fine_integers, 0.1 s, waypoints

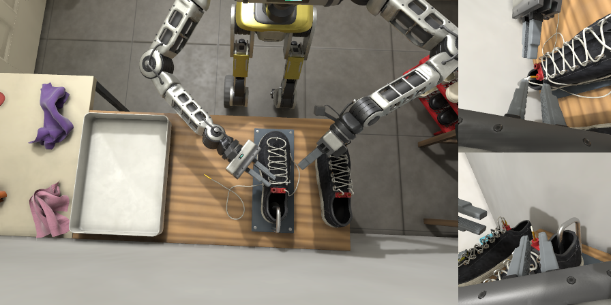R 605 -23 1002, 58 82 -5, 82 -58 0, 14. L 557 71 1039, 60 -62 -50, -35 36 -86, 20. Base. Camera 687 -129 1866, -18 -2 -98, -5 100 -1
60524,-2314,100230,-16938,-8794,-16121,1437,55733,7059,103926,-9186,22642,-13055,2011,0,0,0

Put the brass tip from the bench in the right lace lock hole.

59953,-3989,100086,-17802,-9276,-15403,1437,55731,7090,103870,-9294,22573,-13031,2011,0,2,1
